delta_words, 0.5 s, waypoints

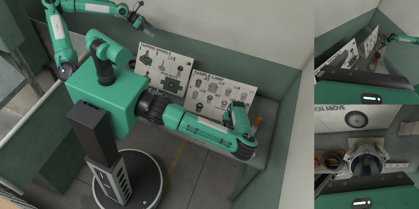R 446 1360 813, 1 100 -1, 96 -1 -27, 21. L -31 937 1216, 80 58 -15, 1 -27 -96, 110. Base. Camera 2283, -1 81 59, 100 1 0

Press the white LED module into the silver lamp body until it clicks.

R down 8 tipaway 0 L left 1 tipaway 0
